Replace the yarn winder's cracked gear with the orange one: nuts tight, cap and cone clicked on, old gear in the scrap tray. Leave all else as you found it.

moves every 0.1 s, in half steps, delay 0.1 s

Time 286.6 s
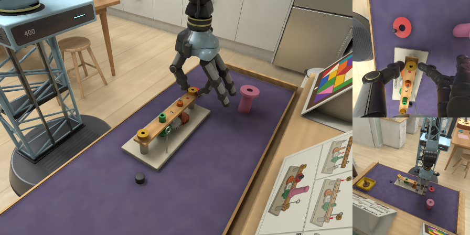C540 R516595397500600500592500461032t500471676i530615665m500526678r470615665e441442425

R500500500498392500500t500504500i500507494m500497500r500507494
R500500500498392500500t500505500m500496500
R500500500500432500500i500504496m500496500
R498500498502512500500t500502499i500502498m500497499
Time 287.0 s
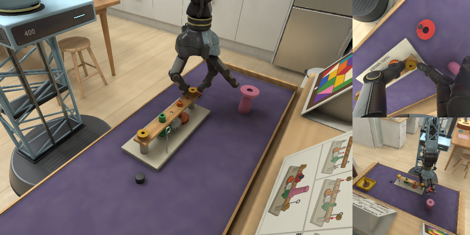C540 R516595397500600499593500538026t500474676i530623658m500524678r470624658e437443415

R500500500502578500500t500505498i500498502m500491497r500497502
R500500502500604500500t500509496i500495504m500485494r500493506
R500500500500610500500i500492506m500484494r500493506
R500500500500610500500t500511497i500491507m500484495r500492506
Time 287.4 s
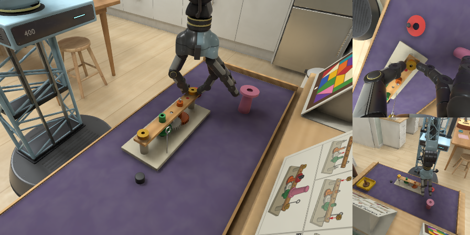C540 R516595397500600500597500475023t500476675i530617664m500522677r470619662e440442422

R500498500500610500500t500510497i500492506r500492506
R500498502500608500500i500492505r500492506e515500540
R500500502500608500500i500494504r500492505
R500500500502608500500i500495503m500484494r500493504
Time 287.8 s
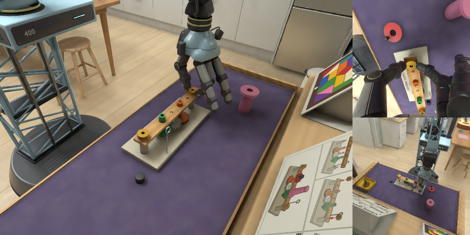C540 R516595397500600500551500414023t500476675i530607670m500522677r470609669e444442431

R500500502500608500500i500494503r500497502
R500500500500608500500i500496502r500495503
R500498502500608500500t500506498i500499500m500490497r500496502
R500500500500606500500t500501500i500503498m500498500r500499500
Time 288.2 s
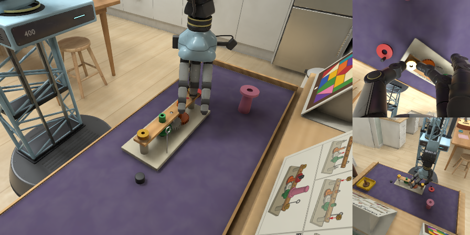C540 R516595397500600500485500401023t500476675i530602673m500522677r470604672e447443438

R500500500500580500500t500499500i500504498m500501500r500503498
R500502500498504500500
R500502500498434500500t500498500
R500500498500400500500m500500499
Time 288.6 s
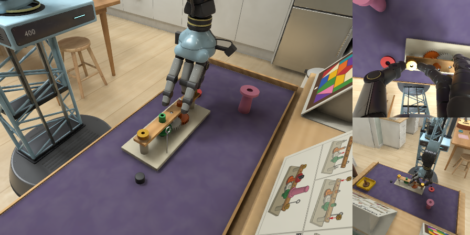C540 R516595397500600500456500410026t500475675i530607671m500524678r470605671e449444444

R500500500500394500500t500498500m500501500
R500498500500394500500t500498500
R498498500500394500500t500499500m500501500
R500498498500396500500
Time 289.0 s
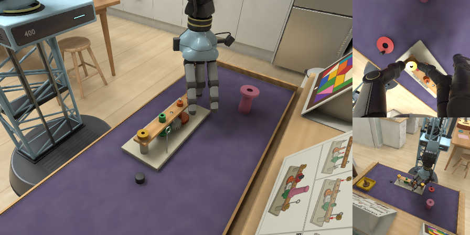C540 R516595397500600500530500404029t500473675i530607671m500525678r470605671e446442435

R500500498500396500500i500506496m500501500r500506496
R500500500500396500500t500499500i500512492r500513491
R498500500500396500500i500513490r500515489
R500500500500396500500i500511491r500512491
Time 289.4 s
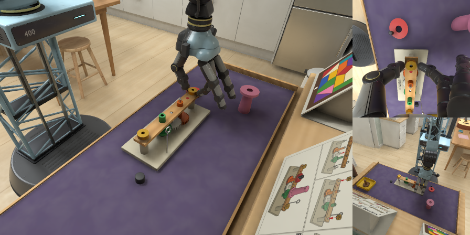C540 R516595397500600500591500459031t500472676i530616664m500526678r470616664e441442424

R500500500500396500500t500499500i500507494m500501500r500507494
R500500498500402500500i500505496r500504496
R498500498500438500500
R500500500500476500500i500501499
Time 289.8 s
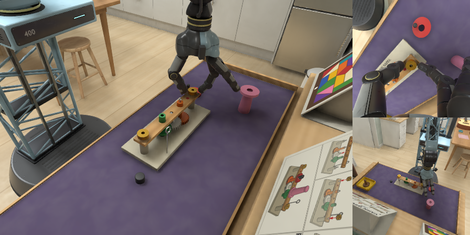C540 R516595397500600500598500519032t500471676i530624657m500527678r470623658e438443418

Rr500501499
hold
Rt500501500m500499500r500501500
Rt500502499m500497499r500500501
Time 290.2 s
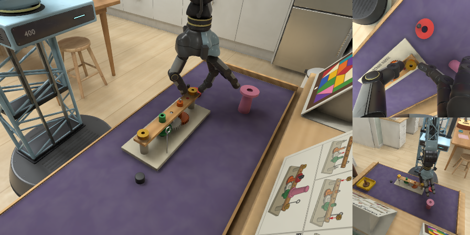C540 R516595397500600500597500523032t500471676i530622660m500527678r470624657e437443416

Rt500507498i500500499m500489497r500495504
Rt500502500i500503497m500498500r500499501
Rt500503501i500504496m500503501
Rt500506499i500504496m500490497r500503497
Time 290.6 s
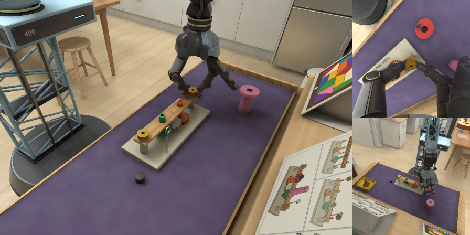C540 R516595397500600500597500523027t500474675i530619662m500524677r470622660e437443416

Rt500516494i500500499m500475490r500498502
R500502500t500523490i500496503m500464483r500493506
R500502500500502500500i500495504m500466484r500492506
R500500500500516500500t500523490i500496503m500465483r500492506
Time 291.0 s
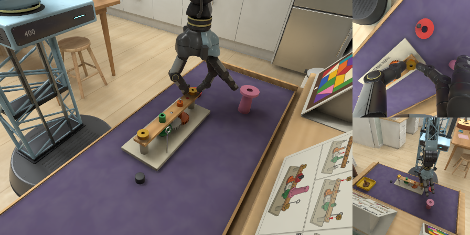C540 R516595397500600500597500523022t500476675i530613666m500521677r470618663e437443416

R500500500500532500500i500497502r500493505
R500502500500542500500r500493505
R500502500500542500500i500499500m500466484r500494504
R498504500502538500500t500521492i500501499m500470487
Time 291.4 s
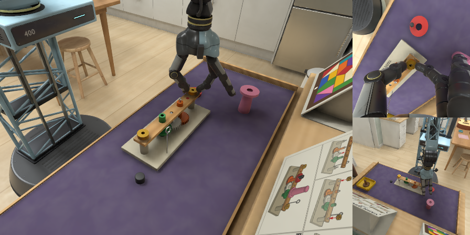C540 R517594397500600499600500497007t500484671i530606672m500514674r470608670e438442420

R496510501502536500500t500512496m500476489r500499500
R496512501500534500500t500512495m500475488r500499500
R496512501500534502500t500513495m500473487r500498501
R496512501500534502500t500513494m500472486r500495503
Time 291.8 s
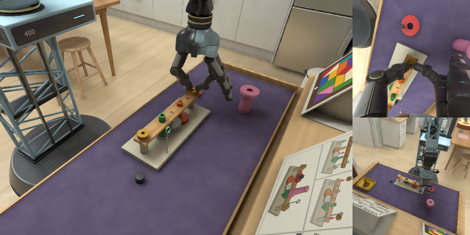C540 R517594397501600500597499476006t500485672i530603673m500515675r470605671e439442422

R496512501500534500500
R496512503500528500500
R500500500500494500500
hold
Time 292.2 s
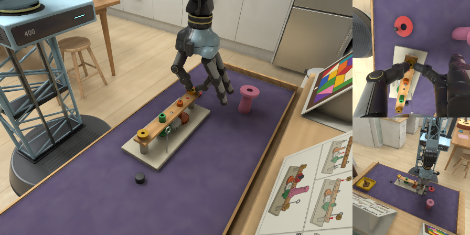C540 R517594397500600500592500461006t500484672i530603673m500514675r470601674e440442424

hold
hold
hold
Ri500504498m500474486
Rt500506497i500508494m500484492r500507496
